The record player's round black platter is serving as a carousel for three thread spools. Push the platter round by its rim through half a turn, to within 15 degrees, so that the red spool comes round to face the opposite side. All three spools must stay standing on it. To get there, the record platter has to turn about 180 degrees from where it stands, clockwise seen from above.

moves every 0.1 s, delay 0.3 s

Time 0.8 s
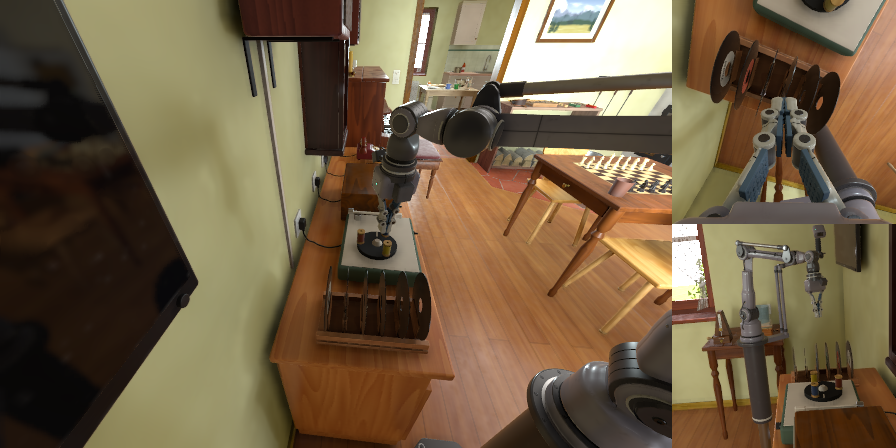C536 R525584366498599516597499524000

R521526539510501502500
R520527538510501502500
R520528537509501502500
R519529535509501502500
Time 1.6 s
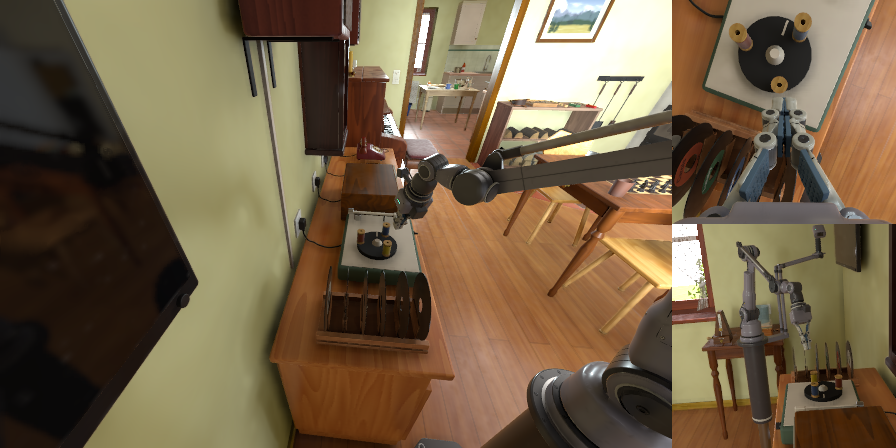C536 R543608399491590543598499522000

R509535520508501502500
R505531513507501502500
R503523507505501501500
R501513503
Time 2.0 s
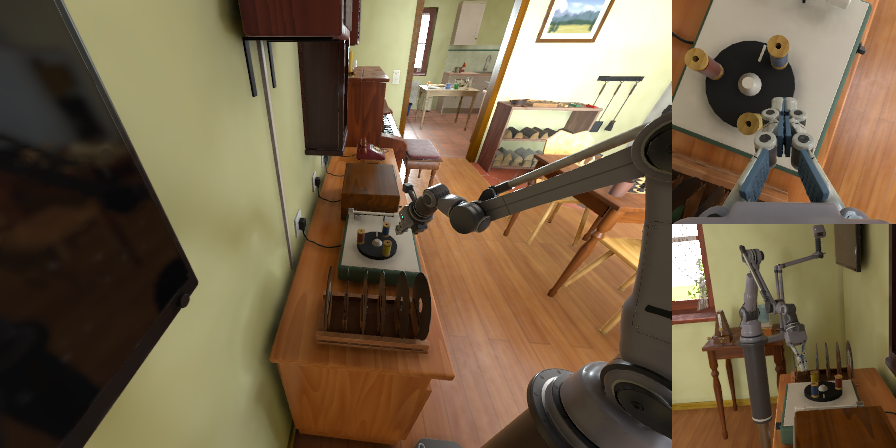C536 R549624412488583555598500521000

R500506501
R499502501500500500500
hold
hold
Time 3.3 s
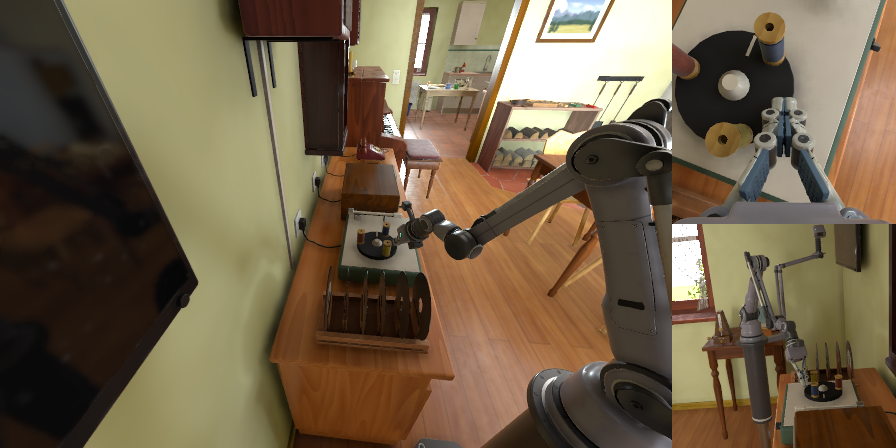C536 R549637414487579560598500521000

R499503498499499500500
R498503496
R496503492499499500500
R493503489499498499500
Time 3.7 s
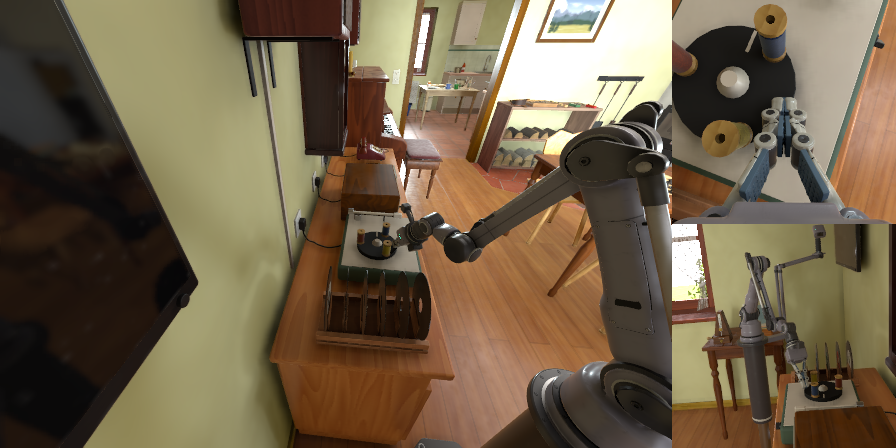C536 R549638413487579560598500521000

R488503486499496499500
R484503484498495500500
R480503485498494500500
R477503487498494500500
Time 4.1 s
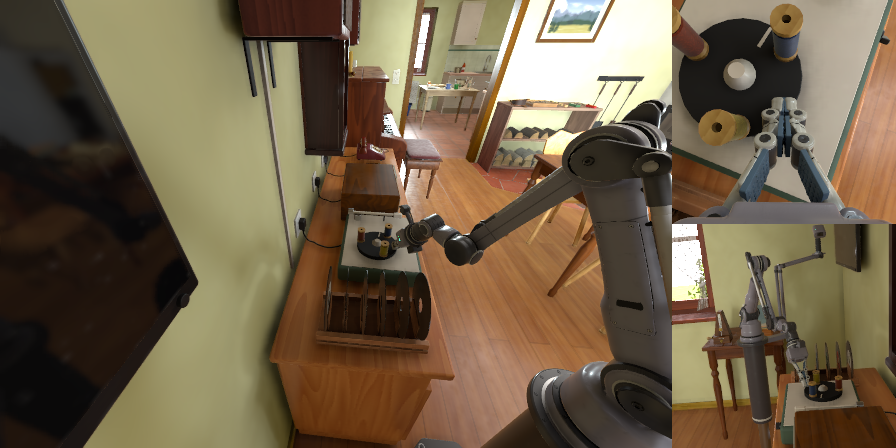C536 R548638410486579560597500523000

R475503491498494500500
R474503495499494500500
R473503499499495500500
R473503503499495500500
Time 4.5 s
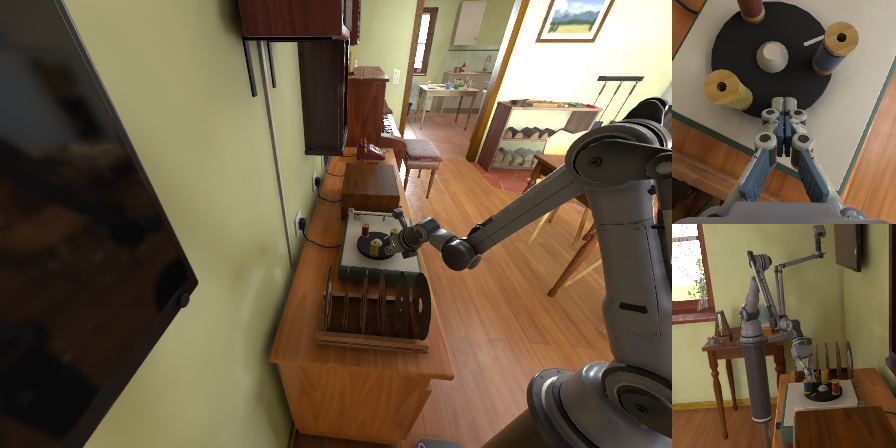C536 R540638404482580557595500530000

R474503507499496500500
R476503511499497500500
R478503515498497500500
R480503518
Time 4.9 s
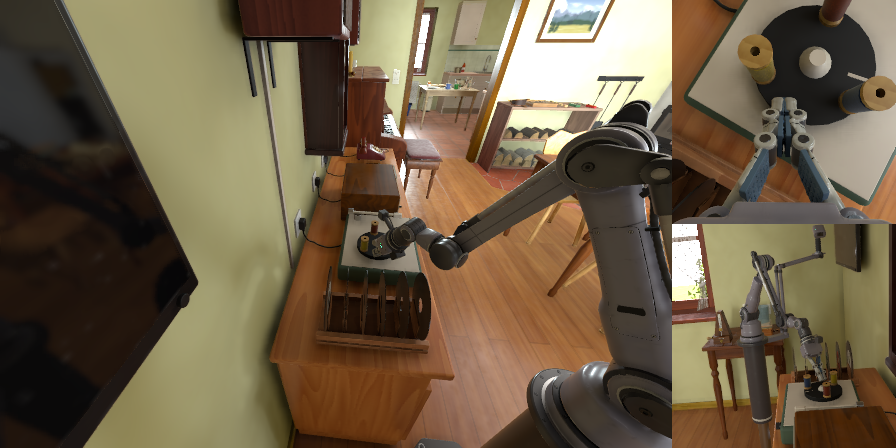C536 R529638403479581554593500537000

R484503521499499499500
R487503524498500499500
R492503525498501499500
R496503525498502499500
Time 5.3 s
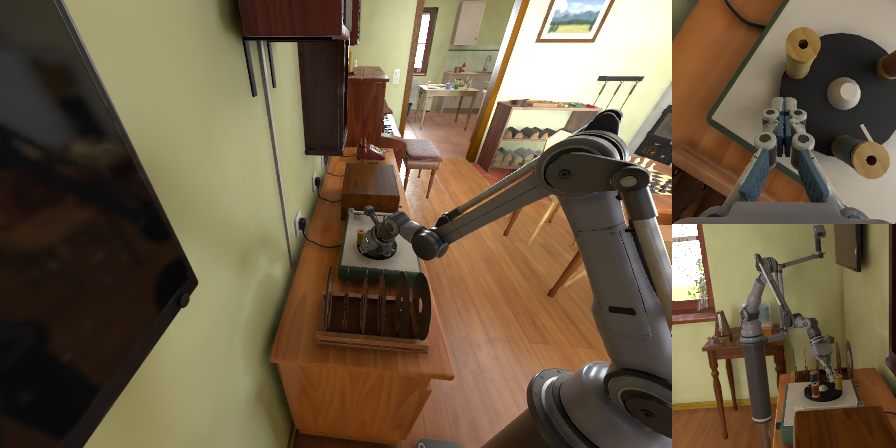C536 R520638408477582552591500541000

R499503522498502500500
R502503517498502500500
R502503511
R502503507
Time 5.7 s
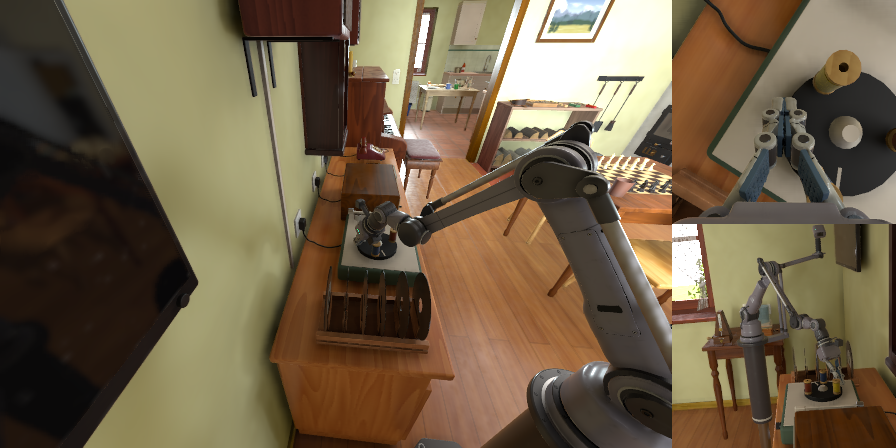C536 R515638418479584550592500540000

hold
hold
hold
R501498500
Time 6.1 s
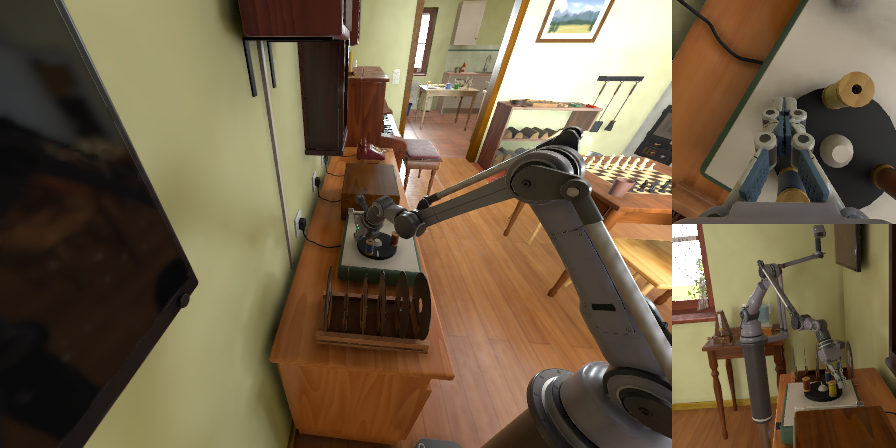C536 R516638424479584550592500538000

R501492500
R501479499
R502468497
R504462494
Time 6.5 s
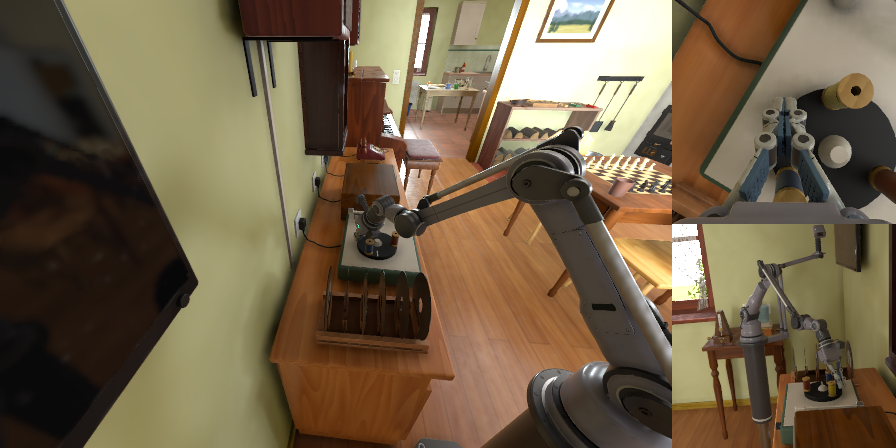C536 R516637424480585549593500538000

R506460490500500500540
R509462485500500500540
R511465481500500500540
R513471478500500500540
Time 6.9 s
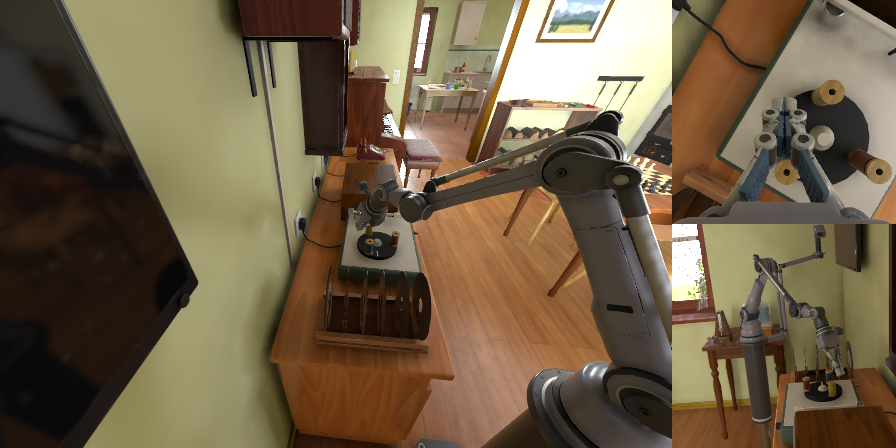C536 R518623422480585549593500538000

R514478478500500500540
R511486483500500500540
R507492489500500500540
R503497495500500500519
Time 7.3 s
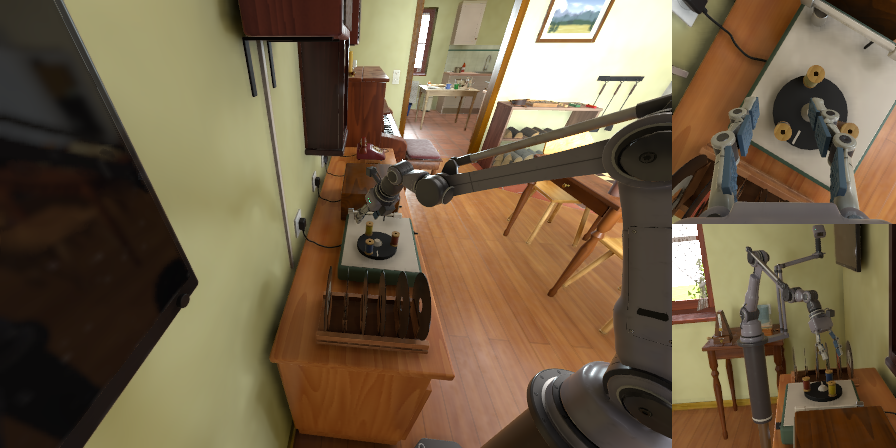C536 R523609413480585549593500538056

hold
hold
hold
R500500500
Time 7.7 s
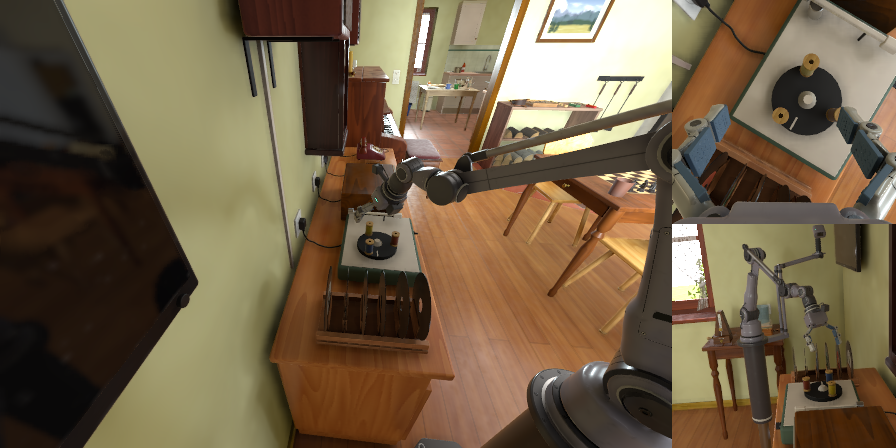C536 R525606409480585549592500538106

hold
hold
hold
hold
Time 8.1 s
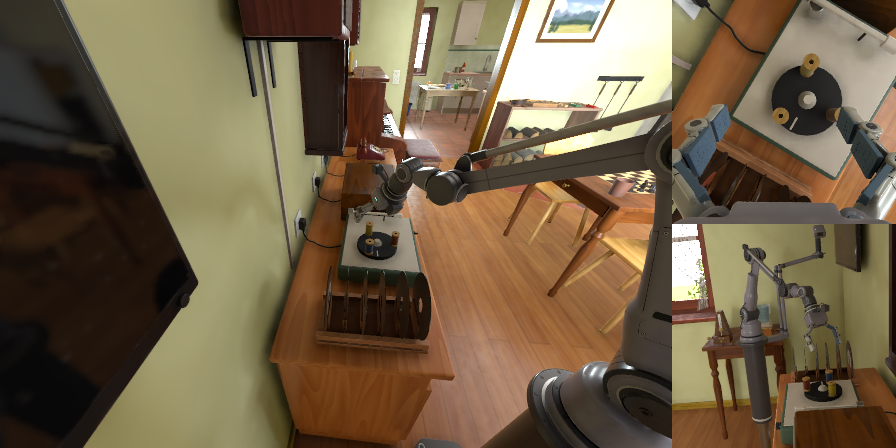C536 R525606409480585549593500538106

hold
hold
hold
hold
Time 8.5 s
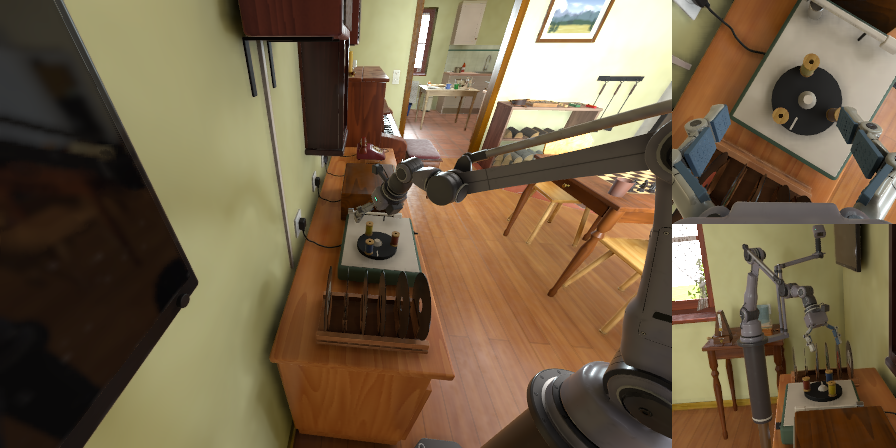C536 R525606409480585549593500538106

done
